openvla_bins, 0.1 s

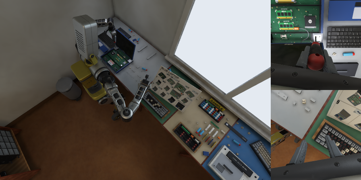R 81 -15 1207, 3 16 99, 100 3 -4, 48. L -247 -588 1459, 0 42 91, -47 -80 37, 32. Base. Camera 1268, -2 -41 -91

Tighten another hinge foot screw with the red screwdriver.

128 128 128 128 128 128 111 128 128 128 128 129 131 68 128 128 128
